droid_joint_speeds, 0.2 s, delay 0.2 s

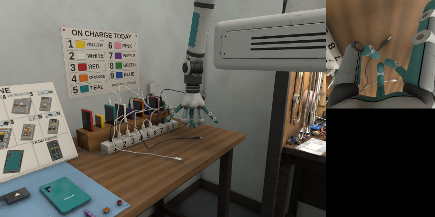R joints 25 55 109 0 17 -153, 481 -195 61, 0 0 -100, -61 79 0, 20, tips 0 -18 133, 111 -36 131, 10 14 133, -11 14 132, -113 -36 129. Torso joints 851. Base. Camera -31 560 354, 65 -72 -23, -74 -67 -1

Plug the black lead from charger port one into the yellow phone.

[0.00, 0.26, -0.16, 0.00, -0.10, 0.00, 0.87, 0.000, 0.000, 0.000, 0.000, 0.000, 0.000, 0.000, 0.000, 0.000, 0.000, 0.000, 0.000, 0.000, 0.000, 0.000, 0.000, 0.000, 0.000, 0.00]
